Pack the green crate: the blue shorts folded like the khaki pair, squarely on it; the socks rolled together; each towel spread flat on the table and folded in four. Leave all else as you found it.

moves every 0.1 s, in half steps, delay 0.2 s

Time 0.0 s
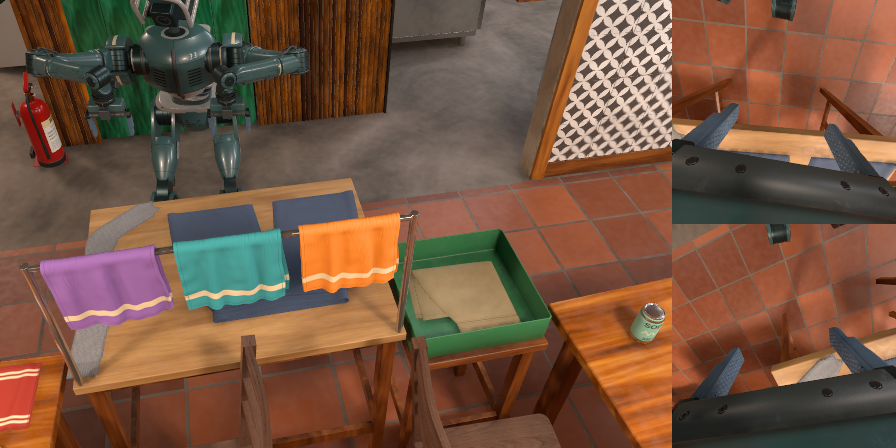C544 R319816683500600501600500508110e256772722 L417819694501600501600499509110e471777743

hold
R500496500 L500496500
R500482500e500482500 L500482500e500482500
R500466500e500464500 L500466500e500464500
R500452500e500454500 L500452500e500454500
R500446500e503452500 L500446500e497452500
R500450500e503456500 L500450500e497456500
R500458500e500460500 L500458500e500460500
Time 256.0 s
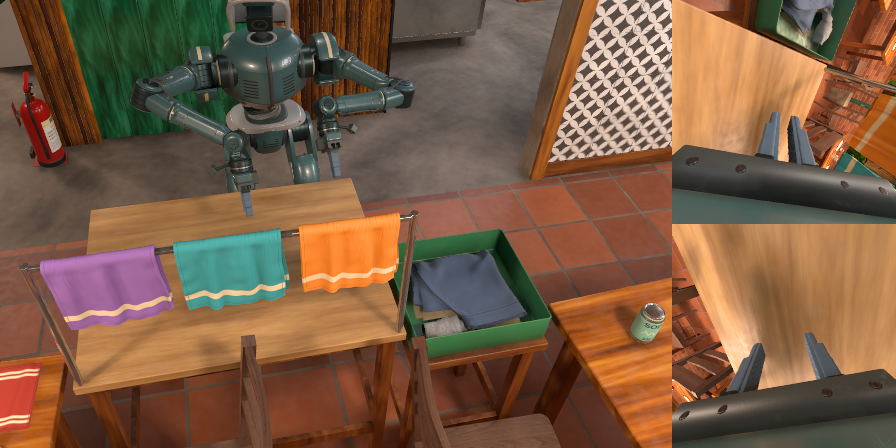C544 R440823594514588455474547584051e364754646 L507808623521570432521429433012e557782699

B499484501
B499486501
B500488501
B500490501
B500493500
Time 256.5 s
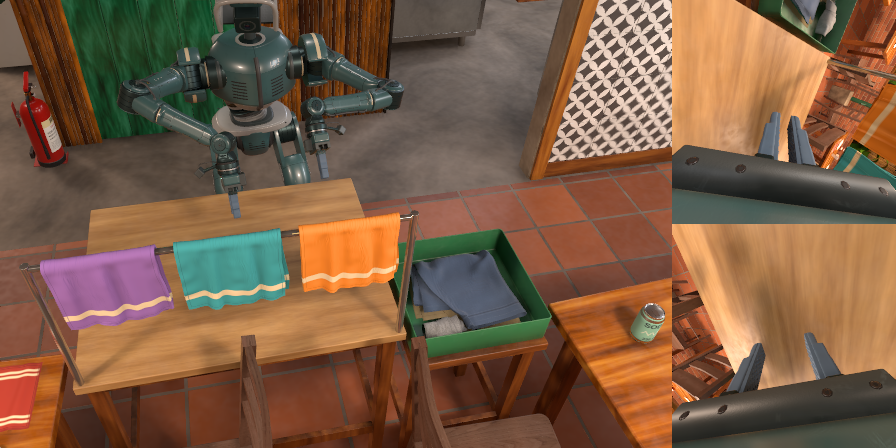C544 R431823592514588455474547584051e356754643 L499808621521570432521429433012e549782698

B500496500
hold
hold
hold
hold
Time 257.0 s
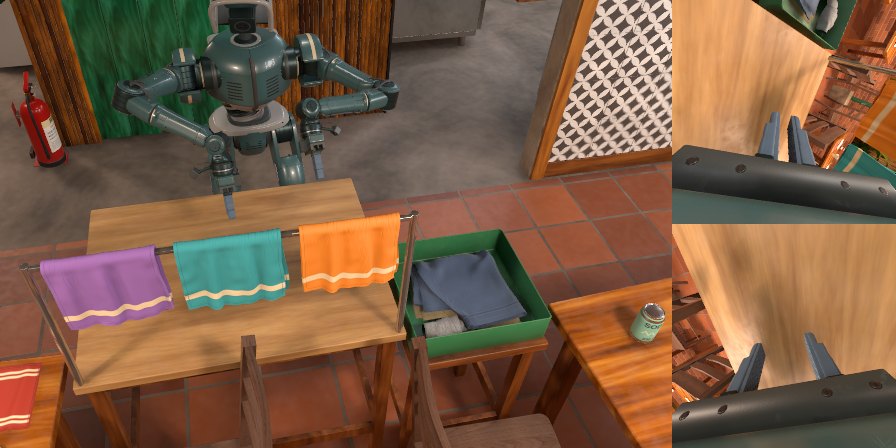C544 R429823591514588455474547584051e354754643 L496808620521570432521429433012e547782697

hold
R500508500e500508500 L500508500e500508500
R500524500e500524500 L500524500e500524500
R500542500e500540500 L500542500e500540500
R500552500e502548499 L500552500e500550500
R500554500e500550497 L500554500e500550500
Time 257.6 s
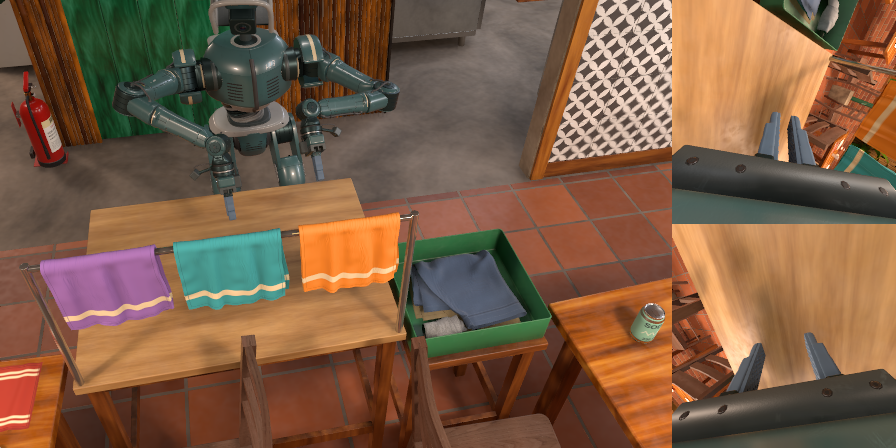C544 R429826591514588455474547584051e354758643 L496811620521570432521429433012e547786697

R500546500e500544500 L500546500e500544500
R500542500e500542500 L500544500e500542500
R500540500e500542500 L500540500e500542500
R500530500e498536501 L500528500e499534498
Re500518503
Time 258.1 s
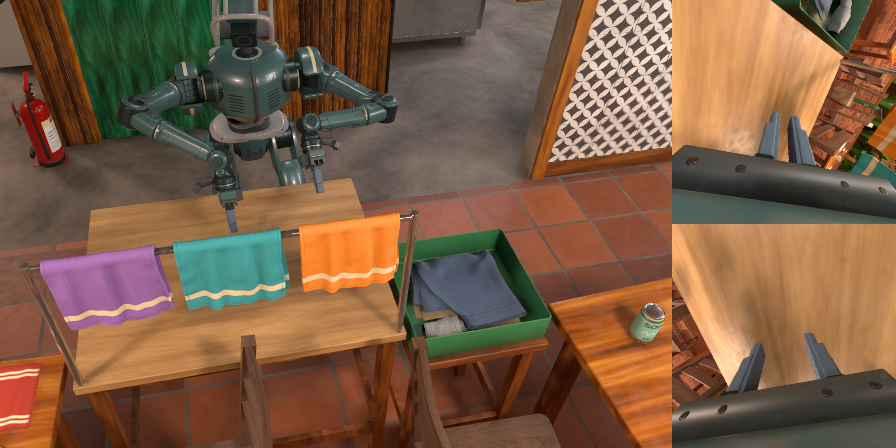C544 R429839591514588455474547584051e355770642 L496824620521570432521429433012e547798698

L500500500
hold
hold
hold
R495500493495496496497 L502500496497504500503
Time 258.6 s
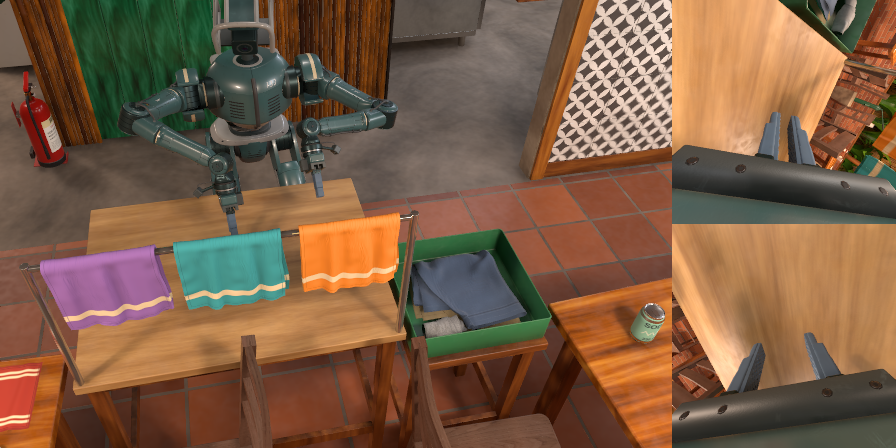C544 R429842591514588455474547584051e354772643 L496826620521570432521429433012e547801697

R490498485488490494495 L506496491493508500506
R484496477481486491500 L510492486487514499500
R484492470476482487500 L513490481484518499505
R484488467474478484500 L516490477484522499500
R487486470474478484495 L516488477484522499504
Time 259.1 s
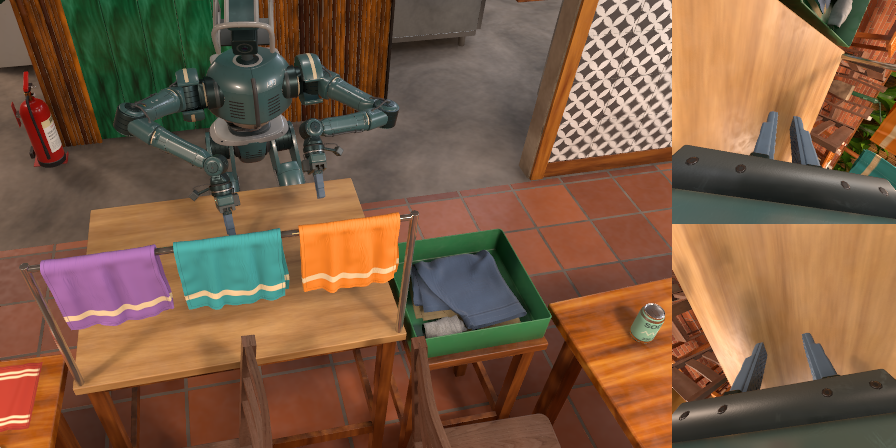C544 R427841588522583448471556577046e347775645 L498826618516566427516425436022e550802702

R488484472472478485500 L516488477482520498500
R492482471472478485500 L516488477482520498504
R495480472472478485500 L517488476484520499500
R497478475474480484495e466540514 L519488475484520499504
R500478476474480484500 L519488475483520500500
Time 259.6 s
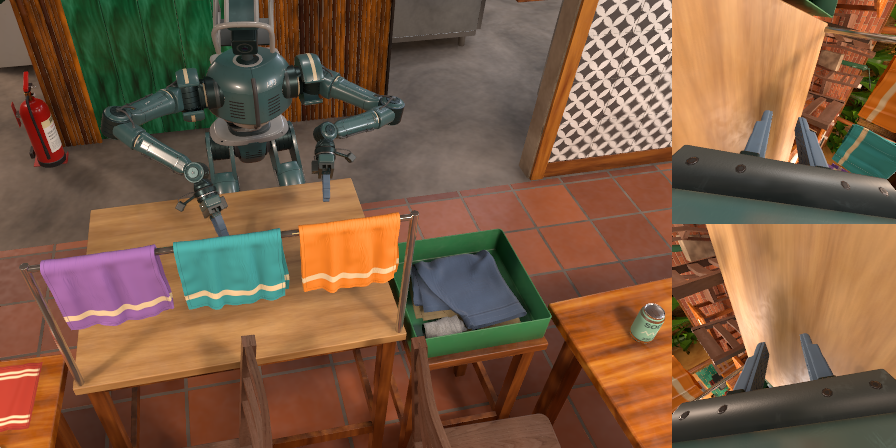C544 R424837580544564437467577555041e335782649 L502823612502554416503416446031e555804710

R501480477475480486500 L517488476483520500500
R502486486483486493500e481542508 L513492484
R501494494493496497500e486548505
Re491548504 L498500501500502500500
Re493542505 Le501506502
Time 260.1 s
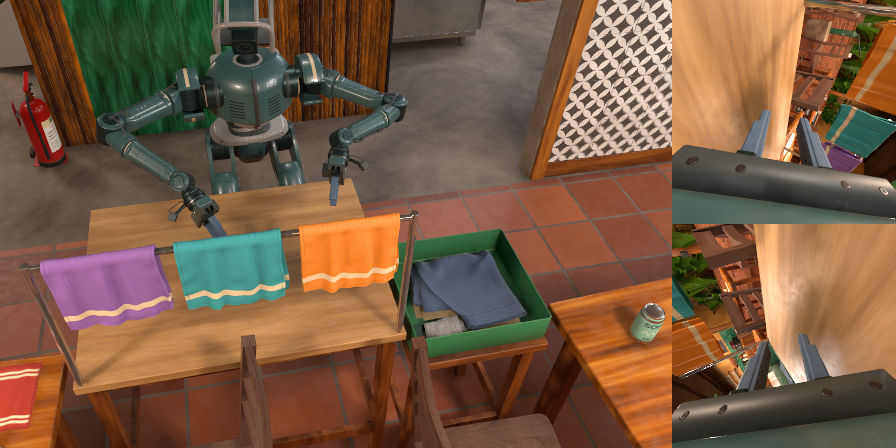C544 R424832575560546435469589534036e330792651 L506820606490544411496410456035e557804714

Re496546505
Re496542505
Re499544506 L500500500e502494499
Re501544504
Re503544505
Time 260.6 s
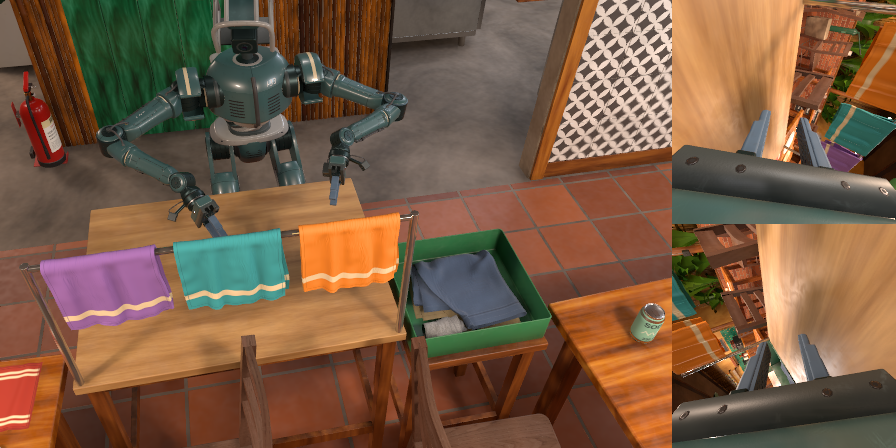C544 R424833575560546435469589535036e329804652 L506820607489544411495410456035e557805715

Re505548507
R500500500e507550507
Re510550508
Re513552508
Re516552509
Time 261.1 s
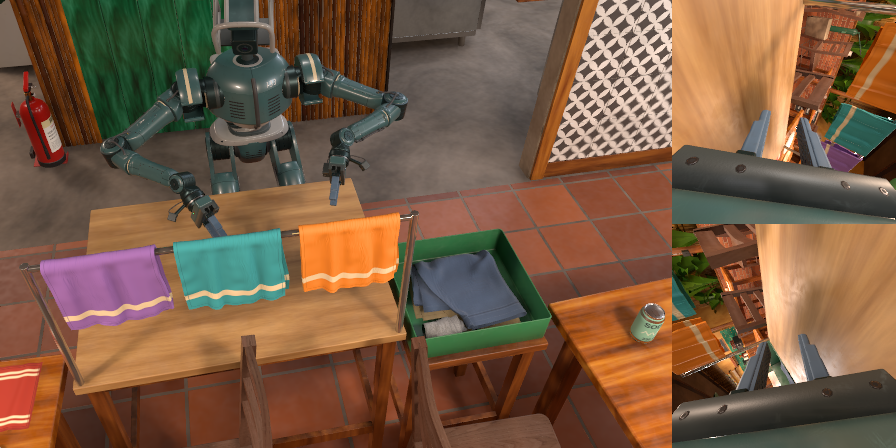C544 R424832575560546435469589535036e331816654 L506820606489544411495410456035e557804715

Re520554508
Re524556510
Re528556509
R500498497499500498500e531554510
R503490491491496491500e521542512 L508494490491504501500
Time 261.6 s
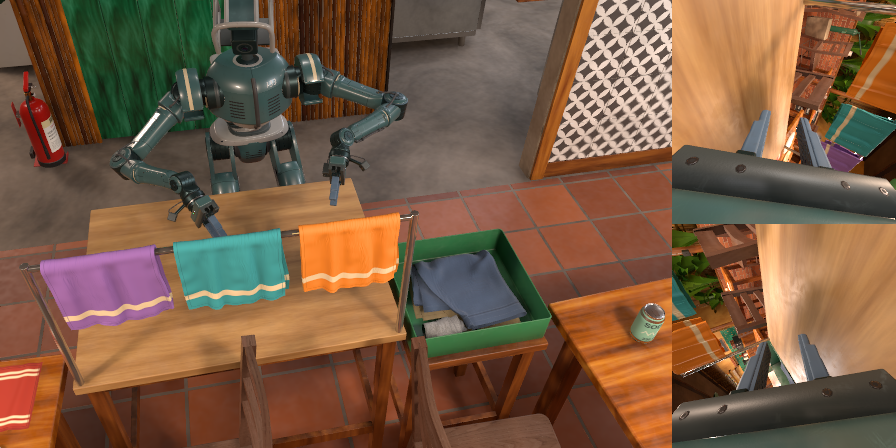C544 R424832575560546435469589534036e336830656 L506820606489544411495410456035e557804715

R507480483480492482500 L517486479480508502500
R511468478474490477500 L525484470473508504500
R514462478474492474500 L527482469470508506500
R517456479474492474500 L529480468470508506500
R518454480474492474500 L529482468470506506500e493544505
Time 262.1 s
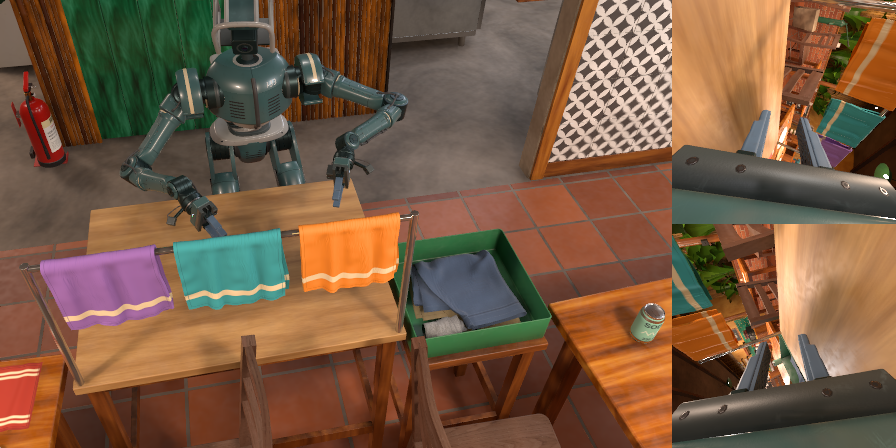C544 R426827571569529433480596521036e339837659 L510817602484531406495405469035e558808717

R519454482474492474500 L527480469470506506500e487554499
R520458486474492474500 L527482469470506506500e483558497
R521464488474496477500 L528480471469502505500e475564493
R521470488473502479500 L528482473470498499500e469570490
R529476489471508483500 L528482473471490493500
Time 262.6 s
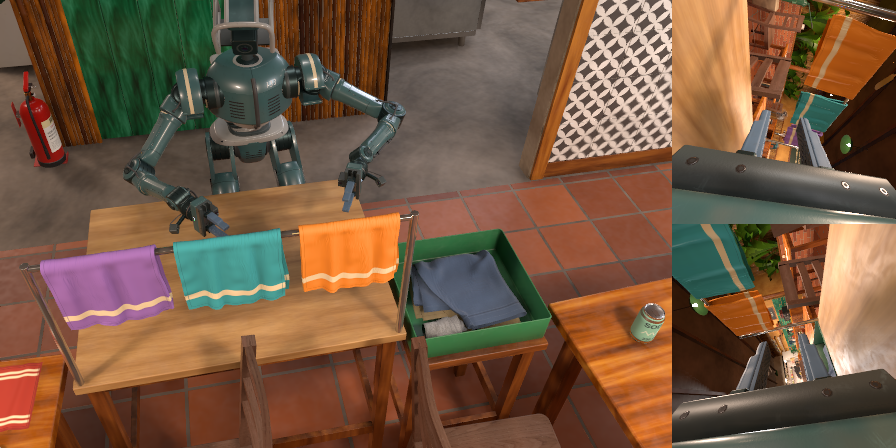C544 R431816567577496436503600498036e343837657 L517812593477504403499400496035e554820717

R540480491470514489500 L531482474470482489500
R554482497468518493500 L531484474472478488500
R560480502468518493500 L532486475472478488500
R564486504471518493500 L528486481474478487500
R563486507471520496500 L523488484474478487500
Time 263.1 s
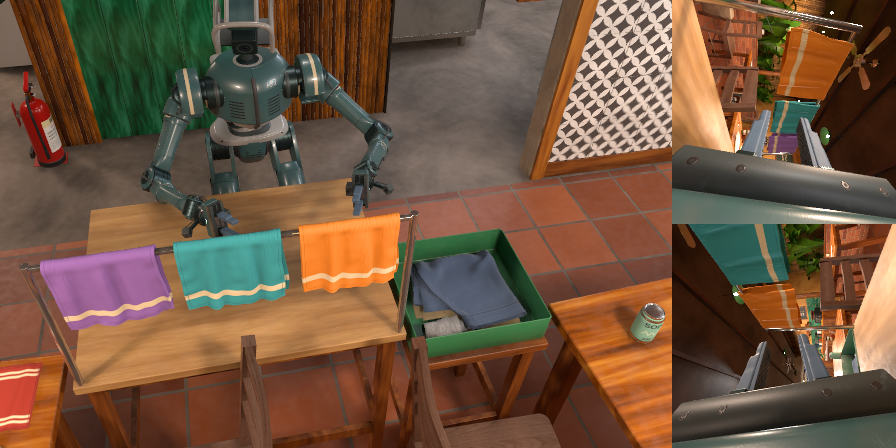C544 R441810565568470433513595471036e366851660 L524807587488480403490403521035e540840711

R495504493500500503500 L493508500508506504500e519486506
Le547464516
L496504505511506505500
R499500498
hold
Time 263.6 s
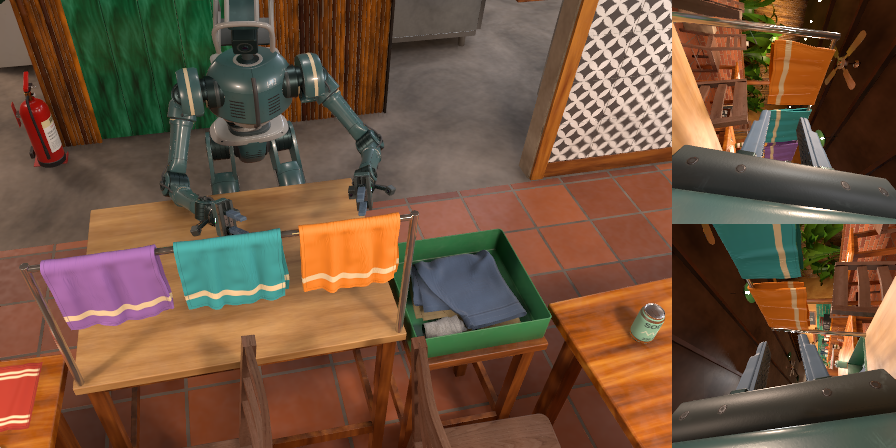C544 R443808565566466433513593466036e369852661 L526807586490476403487404525035e538842711

R499498498 L499498498
R500486500e503488500 L499486498e504482499
R500468500e503470500 L500470500e503466500
R501454502e497456500 L501454502e503454500
R500452500e492450496 L500452500e503454500
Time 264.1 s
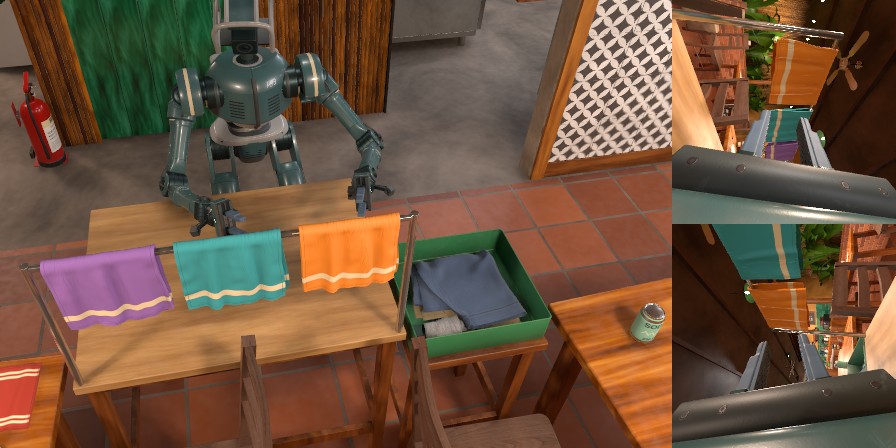C544 R443807564566467433513593466036e369849660 L526805585491476403487404525035e539839710

R500456500e494454499 L499456498e502456499
R500466500e506466505 L500468500e498462501
Re510484508 L498486501
L500498500
hold
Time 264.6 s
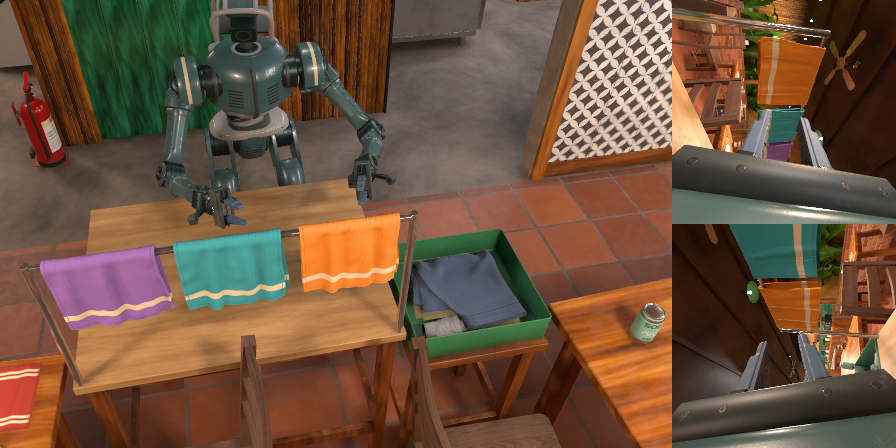C544 R443796565566467433513593466036e369839661 L526794586491476403487404525035e538829711

hold
hold
hold
L494500499500502500500
L483500497499506498500
L465500495498512497500
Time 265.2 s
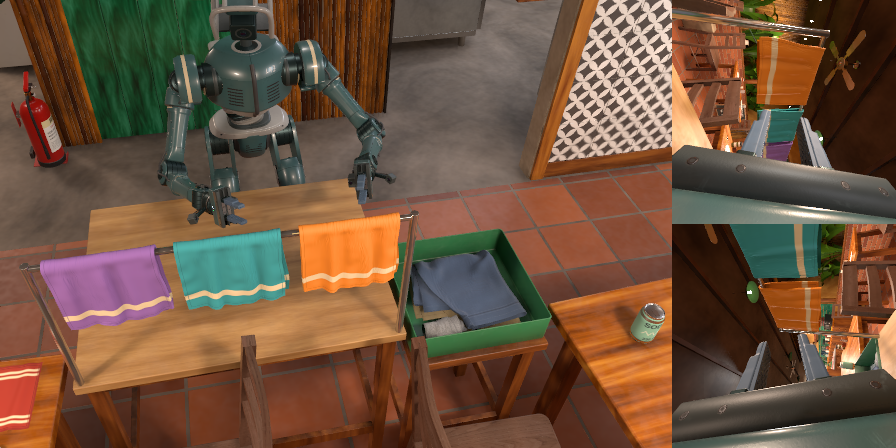C544 R443796564566467433513593466036e369840661 L526794585491476403487404525035e538829710

L449502494496516498500
L436502496494520499500
L427502497492524499500
L427504497491524497500e509470481
L433504498490522500500e512464479
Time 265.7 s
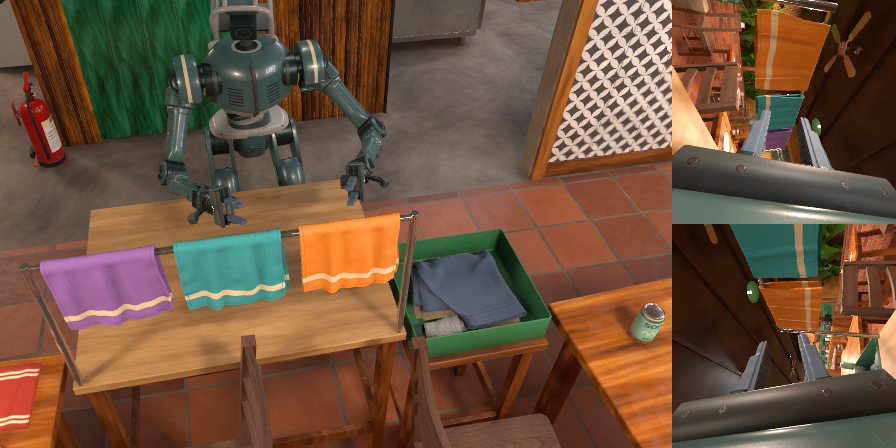C544 R443796564566467433513593466036e369840661 L514794584478473406489405530035e539826707

L447504498488516501500e512462479
L463508499490512502500e510462479
L482510498488504504500e511458480
L504512495489496505500e509460481
L526514489491486504500e510460486
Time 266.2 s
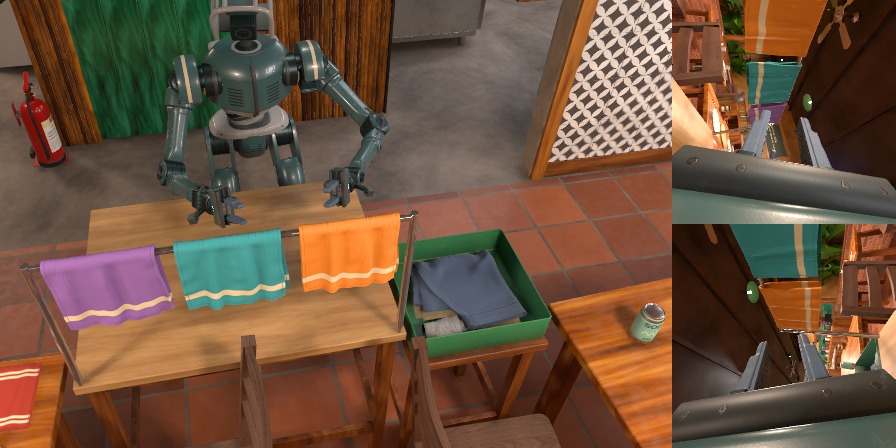C544 R443796564566467433513593466036e369840661 L500796583463465414494409540035e542816702

L545514488491480501500e510458486
L561516489493474500500e509460489
L574516490496468498500e509462491
L580514493497466495500e508468494
L583512496497466495500e506470491
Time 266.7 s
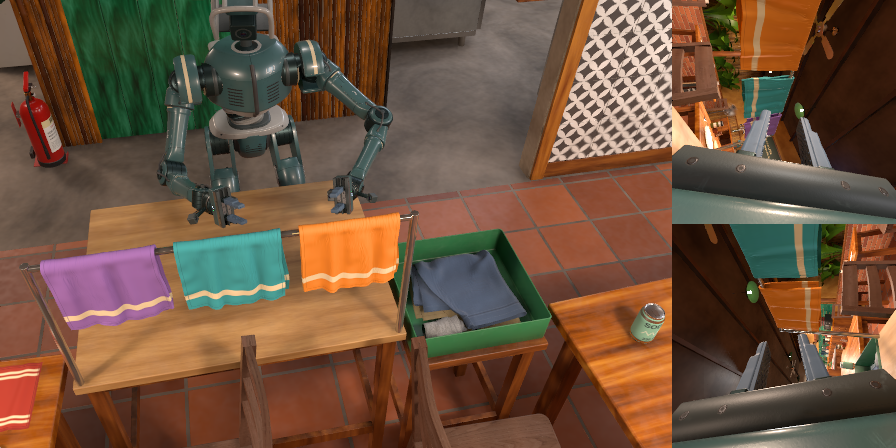C544 R443796564566467433513593466036e369840660 L510800581478457413489412547035e544806699

L577510498497468495500e504474495
L566506500499472496500e504476495
L551504503499478496500e503484498
L534504503499486498500e502492499
L516502501500494500500
